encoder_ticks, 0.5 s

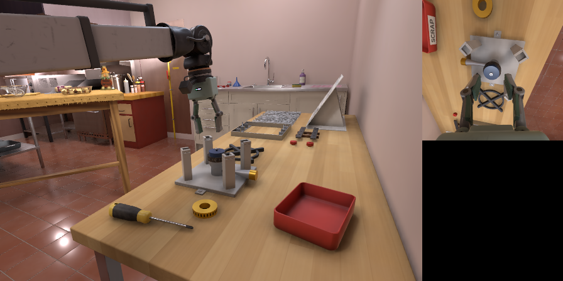R joints 14 94 159 157 -7 -92 -21, 803 -215 161, 1 -12 -99, -11 99 -13, 48. Torso joints 638. Base. Camera 239 -508 311, 85 44 -28, 44 -90 -4
2207,3122,159,157,1971,1001,1810,48,638,0,0,2048

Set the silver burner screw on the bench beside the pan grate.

2233,3075,175,173,2048,1020,1881,48,638,0,0,2048
